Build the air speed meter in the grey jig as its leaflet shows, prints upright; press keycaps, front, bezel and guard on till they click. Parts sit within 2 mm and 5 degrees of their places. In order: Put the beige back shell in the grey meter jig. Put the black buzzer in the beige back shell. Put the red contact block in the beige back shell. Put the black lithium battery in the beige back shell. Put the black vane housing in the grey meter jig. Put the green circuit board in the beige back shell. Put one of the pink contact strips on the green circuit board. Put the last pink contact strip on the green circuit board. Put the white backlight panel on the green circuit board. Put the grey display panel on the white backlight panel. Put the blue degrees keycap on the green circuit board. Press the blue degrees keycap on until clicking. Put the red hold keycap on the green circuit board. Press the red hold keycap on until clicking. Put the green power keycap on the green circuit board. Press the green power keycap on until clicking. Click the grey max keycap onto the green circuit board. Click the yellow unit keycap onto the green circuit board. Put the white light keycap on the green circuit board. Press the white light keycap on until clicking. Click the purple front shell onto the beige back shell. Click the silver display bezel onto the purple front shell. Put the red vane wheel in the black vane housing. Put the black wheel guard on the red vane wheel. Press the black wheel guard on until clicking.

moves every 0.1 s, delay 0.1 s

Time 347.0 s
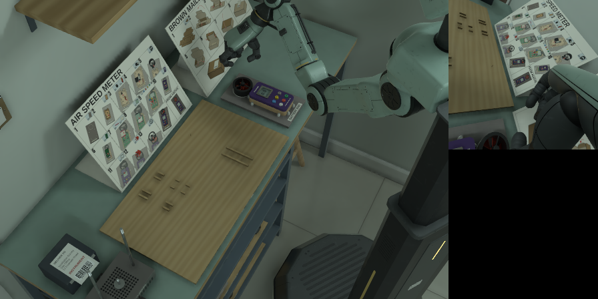C554 R512837582500600501405500468028t522523629i522590631m508552589r487549579e576818528

hold
hold
hold
hold
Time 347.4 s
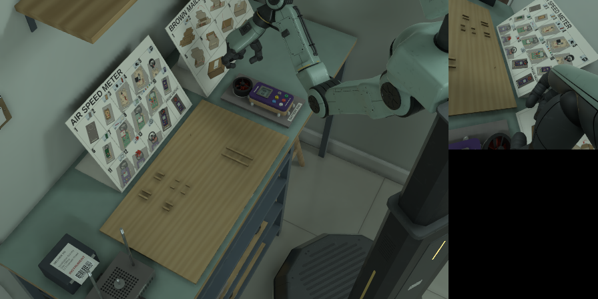C554 R514836580500600500405500468028t522523629i522590631m508552589r487549579e577819527

hold
hold
hold
hold
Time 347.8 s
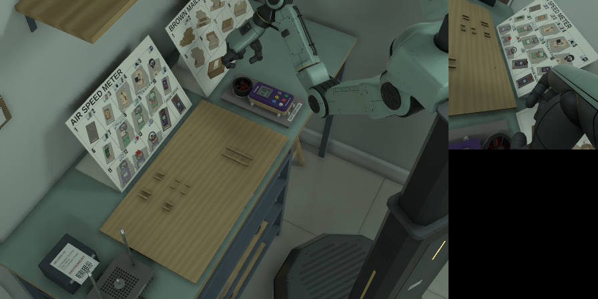C554 R514836580500600500405500468028t522523629i522590631m508552589r487549579e577819528

hold
hold
hold
